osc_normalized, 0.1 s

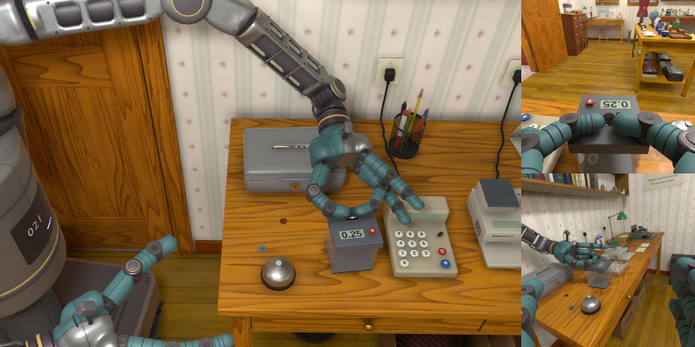R 610 -227 253, 79 61 -7, 60 -79 -9, 202, tips 0 -119 232, 37 116 235, 0 116 235, -37 116 235. L 909 103 133, 26 -93 -25, -96 -27 0, 11, tips 0 22 208, 37 -141 225, 0 -17 211, -37 -131 229. Camera 806 -709 1134, -10 67 -74, 99 15 1

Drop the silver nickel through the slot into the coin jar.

[0.000, 0.000, 0.000, 0.000, 0.000, 0.000, -1.00, 0.000, 0.000, 0.000, 0.000, 0.000, 0.000, 0.000, 0.000, 0.000, 0.000, 0.000, 0.000, 0.000, 0.000, 0.000, 0.000, 0.000, 0.000, 1.00, 0.000, 0.009, 0.005, 0.000, 0.000, 0.000, 0.000, -0.015, 0.011, 0.000, 0.000, 0.000]
